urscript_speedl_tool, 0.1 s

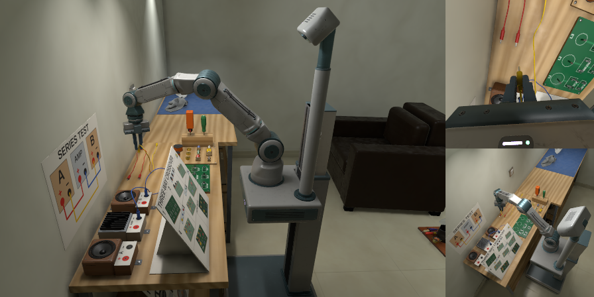R -386 583 1279, 2 100 -8, 91 2 41, 11. Base. Camera 779, 0 42 91, 100 -1 0

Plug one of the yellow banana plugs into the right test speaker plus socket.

speedl(in_tool([-0.255, -0.061, 0.098, 0.00, -0.69, -0.04]), a=5)
rq_move(255)
set_base([0.000, 0.000, 0.00])
